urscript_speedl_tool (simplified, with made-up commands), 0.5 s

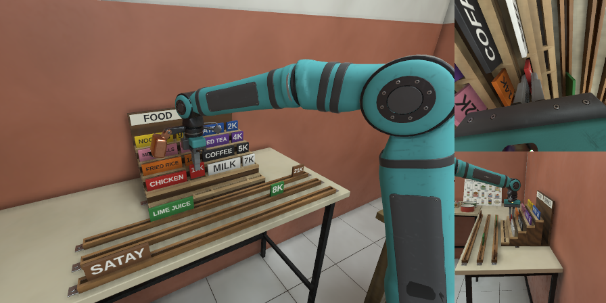R -121 370 722, 0 100 0, 45 0 -89, 7. Base. Camera 463, -1 40 92, 100 2 0

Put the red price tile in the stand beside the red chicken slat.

speedl(in_tool([-0.001, 0.000, 0.023, 0.00, 0.00, 0.00]), a=5)
rq_move(204)
set_base([0.000, 0.000, 0.000])
